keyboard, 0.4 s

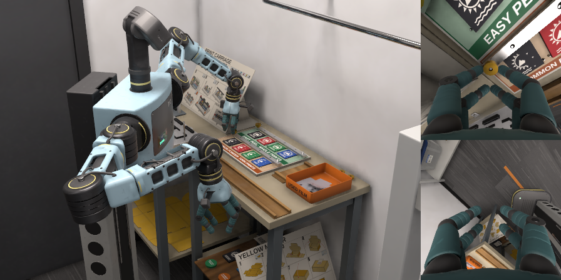R 14 827 1190, 17 98 -4, -96 17 23, 30, tips 19 -23 131, 19 23 131, -19 23 131, -19 -23 131. L 64 986 2120, -9 100 2, -23 -1 -97, 23, tips 19 19 131, 19 -20 131, -19 -9 128, -19 7 128. Base. Camera 1018, -1 44 90, 100 2 0

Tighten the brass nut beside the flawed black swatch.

L> d3 f2 s14 i1 q45 l3 z5 thumb -1 0 0 middle 0 -7 3 ring 0 10 3
